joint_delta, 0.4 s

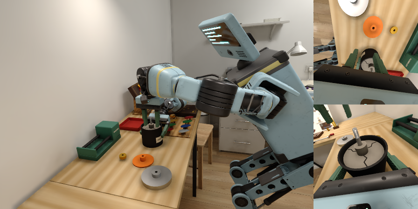R joints 108 -4 -84 63 -66 26 -45, 569 262 51, 9 93 -35, 100 -10 0, 103. L joints -26 124 71 95 106 -95 -59, 532 350 150, 0 0 -100, 99 -10 0, 45. Torso joints 295. Base. Camera 264 1026 479, 32 -89 -32, -95 -31 -6

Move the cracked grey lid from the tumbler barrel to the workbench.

R500499500498500500500499 L475626501441528541557500
